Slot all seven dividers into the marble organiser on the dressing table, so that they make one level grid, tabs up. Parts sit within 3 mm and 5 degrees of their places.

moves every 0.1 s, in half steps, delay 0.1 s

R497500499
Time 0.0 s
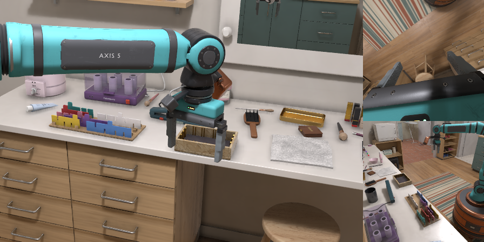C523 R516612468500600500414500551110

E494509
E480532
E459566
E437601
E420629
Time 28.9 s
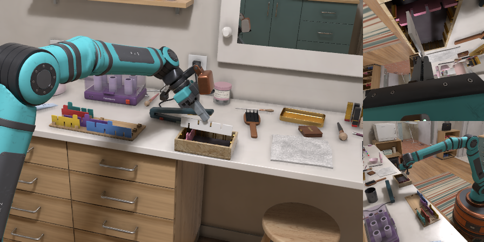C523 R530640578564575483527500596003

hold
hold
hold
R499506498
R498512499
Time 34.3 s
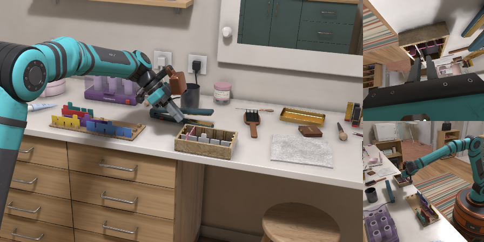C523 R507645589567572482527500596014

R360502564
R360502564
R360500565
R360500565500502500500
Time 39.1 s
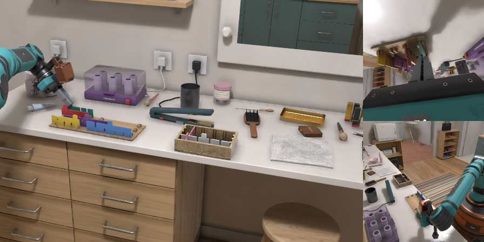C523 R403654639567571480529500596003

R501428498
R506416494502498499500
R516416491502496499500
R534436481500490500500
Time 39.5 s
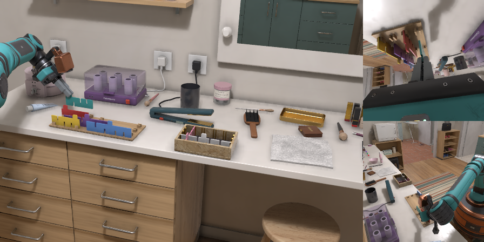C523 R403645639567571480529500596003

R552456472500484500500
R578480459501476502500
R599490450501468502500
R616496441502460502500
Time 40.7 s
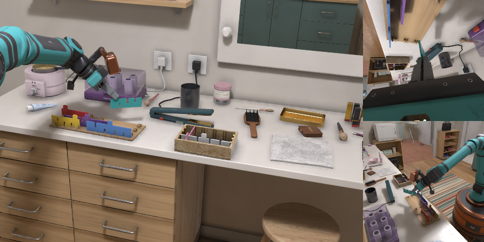C523 R456638614563573525463500593003

R631500430499448502500
R631500430499446502500
R629498431500446500500
R627498431500448500500
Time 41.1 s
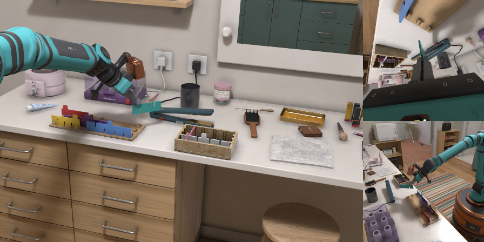C523 R476638603552574542438500578003

R622498434500450500500
R616498436500454500500
R612500438500454500500
R612500438500456500500
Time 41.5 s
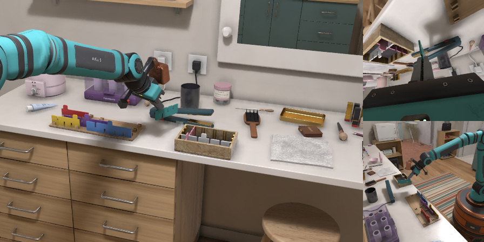C523 R495638593539575554419499559003

R614500436498456501500
R614500436498458501500
R605500441500462500500
R587504451500468500500
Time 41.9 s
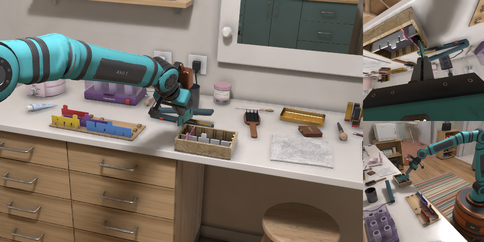C523 R514638583525575561408499539003

R566506461499476498500
R545512472499484498500
R524514484499490498500
R510510493
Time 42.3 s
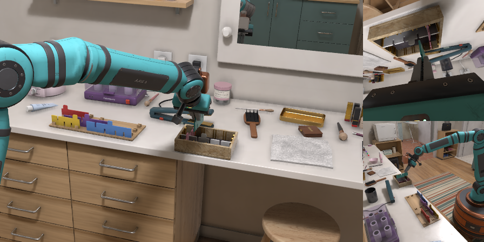C523 R523639578518575563404500529003

R501506498500498500500
hold
hold
hold
hold
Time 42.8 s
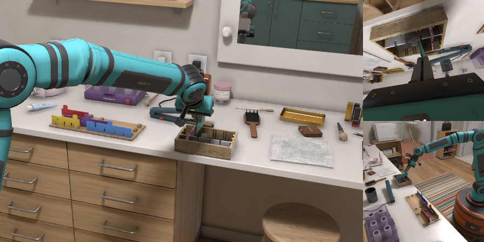C523 R523640578518575563404500528003

hold
R496500499
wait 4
R498506499
R496512499
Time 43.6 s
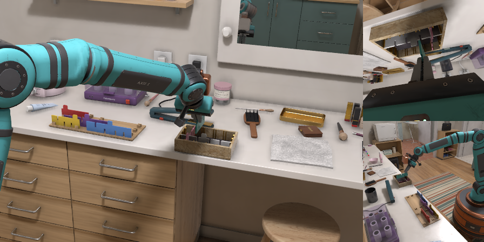C523 R523640578518575563404500528003

R495520497500498500500
R495524497
R497524497
R498520499
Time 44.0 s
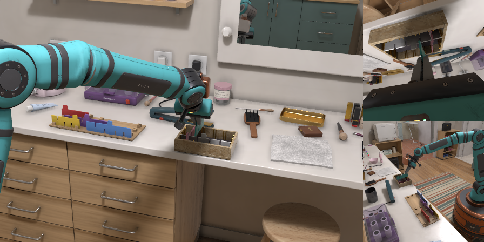C523 R523643578517576563404500527003

R498516499
R498512501
R498510501
R501506502
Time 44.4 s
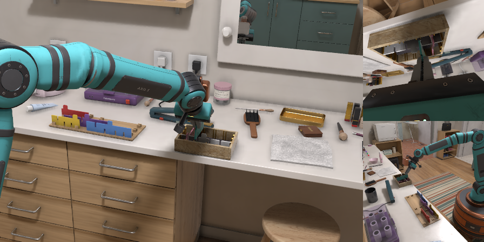C523 R523646578517575563404500527003

R499506502
R500506500
R498510499
R498512499502500499500
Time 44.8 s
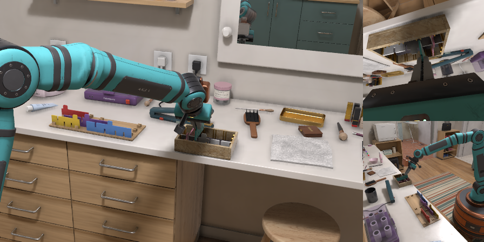C523 R523646578517576563404500527003

R498512499
hold
hold
hold
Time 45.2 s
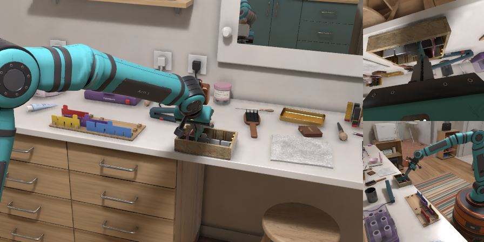C523 R523648578517575564404500527003

hold
R498506499504500499500
R497514497506500498500
R497522497510500499500
R497528497510500499500
R499528496
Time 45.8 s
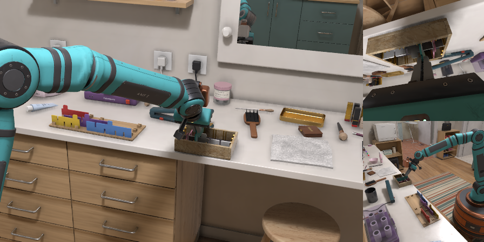C523 R523650578518573566404500527003

R497530497
R498524499
R498520499
hold
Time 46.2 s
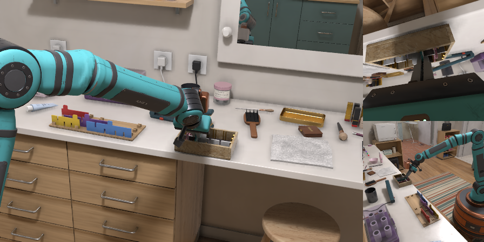C523 R523654578518571568404499527003

R498508499500500500511
R498504499
hold
hold
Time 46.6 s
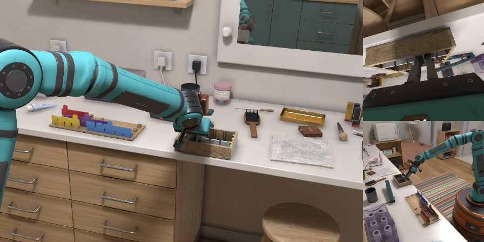C523 R523656578518571568404499527014

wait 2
R499490498
R498478499
R494458500500496500500
R488444503499492498500
